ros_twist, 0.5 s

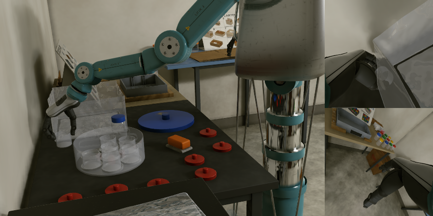R 356 -466 941, 0 0 -100, 100 0 0, 96, tips 15 -12 123, 21 106 124, 4 106 125. L 568 502 842, 11 -8 -99, -58 -82 0, 45, tips 15 -13 125, 24 -74 126, 6 -74 126. Base. Camera -342 1220 1262, 55 -78 -31, -83 -56 -6

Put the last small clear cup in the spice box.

right_twist: {linear: {x: 0.000, y: 0.000, z: 0.000}, angular: {x: 0.00, y: 0.00, z: 0.00}}
right_gripper: {position: 0.096}
right_thumb: {thumb_x: 0.000, thumb_y: 0.000, thumb_z: 0.000}
right_index: {index_x: 0.000, index_y: 0.000, index_z: 0.000}
right_middle: {middle_x: 0.000, middle_y: 0.000, middle_z: 0.000}
left_twist: {linear: {x: -0.007, y: 0.003, z: 0.042}, angular: {x: 0.00, y: 0.00, z: 0.05}}
left_gripper: {position: 0.028}
left_thumb: {thumb_x: 0.002, thumb_y: -0.017, thumb_z: -0.004}
left_index: {index_x: 0.001, index_y: 0.011, index_z: -0.002}
left_middle: {middle_x: 0.000, middle_y: 0.011, middle_z: -0.003}
cmd_vel: {linear: {x: 0.000, y: 0.000}, angular: {z: 0.000}}
